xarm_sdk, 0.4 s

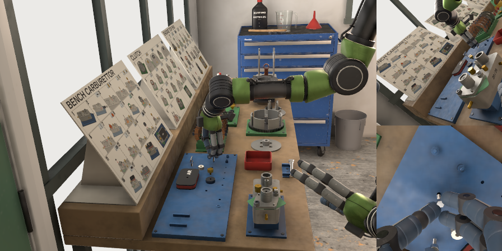R 570 -321 34, 0 0 -100, -46 89 0, 0, tips 0 -7 146, 12 11 147, -12 6 146. L 380 136 163, 56 -83 6, -51 -40 -76, 126, tips 0 75 145, 12 -74 147, -12 -74 147. Base. Camera 622 869 608, 1 -93 -37, -100 1 -6
right.set_servo_cartesian([569.8, -320.9, 33.6, 180.0, 0.1, -152.7])
right.set_gripper_position(0)
right.move_thumb(0.0, -6.8, 145.7)
right.move_index(11.5, 10.7, 147.4)
right.move_middle(-11.5, 5.9, 145.8)
left.set_servo_cartesian([380.3, 135.7, 163.3, -85.6, -39.9, -148.9])
left.set_gripper_position(850)
left.move_thumb(0.0, 75.2, 145.4)
left.move_index(11.5, -74.1, 146.5)
left.move_middle(-11.5, -74.1, 146.5)
base.move(0.0, 0.0, 0.0)

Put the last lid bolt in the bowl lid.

right.set_servo_cartesian([569.9, -320.8, 41.4, 180.0, 0.0, -152.7])
right.move_thumb(0.0, -2.8, 144.2)
right.move_index(11.5, 4.4, 145.2)
right.move_middle(-11.5, 5.6, 145.7)
left.set_servo_cartesian([380.3, 135.6, 163.2, -85.6, -39.8, -148.9])
base.move(0.1, 0.0, 0.0)
